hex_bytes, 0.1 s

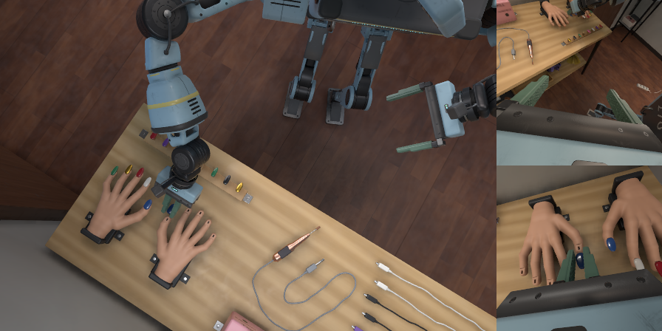R -211 1004 38, -38 71 -60, -85 -1 52, 16. L 342 800 226, -74 66 -9, -15 -4 99, 110. Camera 1069, 0 99 16, 100 0 0

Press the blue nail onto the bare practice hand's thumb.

83B7F984C800800800FFF800800800800800800000
